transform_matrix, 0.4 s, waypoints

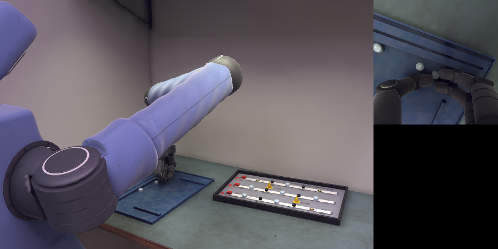R 842 24 11, 0 0 -100, 99 14 0, 6, tips 0 -17 159, 15 15 161, -15 8 160. Base. Camera -411 -719 635, 86 44 -26, 44 -90 -3
matrix: -0.142 0.990 0.002 0.842 0.990 0.142 -0.002 0.024 -0.002 0.002 -1.000 0.011; gripper: 0.006; thumb: 0.000 -0.017 0.159; index: 0.015 0.015 0.161; middle: -0.015 0.008 0.160
base: 0.000 0.000 0.000

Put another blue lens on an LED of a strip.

matrix: -0.142 0.990 0.001 0.843 0.990 0.142 -0.003 0.024 -0.003 0.001 -1.000 0.014; gripper: 0.002; thumb: 0.000 -0.015 0.158; index: 0.015 0.012 0.159; middle: -0.015 0.007 0.159
